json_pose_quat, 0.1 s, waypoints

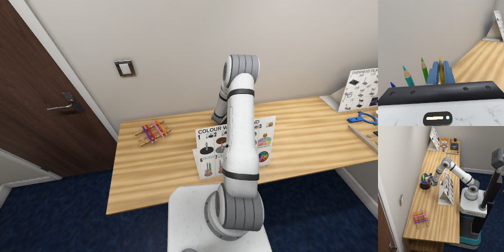R 681 -218 172, 71 -69 -10, -70 -72 0, 10. Base. Camera -1 145 784, 62 -4 -78, -7 -100 0
{"arm": {"position": [0.681, -0.218, 0.172], "rotation": [0.253, 0.689, -0.278, 0.620], "gripper": 0.010}, "base": [0.000, 0.000, 0.000]}

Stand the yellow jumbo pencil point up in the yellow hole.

{"arm": {"position": [0.681, -0.218, 0.170], "rotation": [0.253, 0.690, -0.278, 0.619], "gripper": 0.017}}
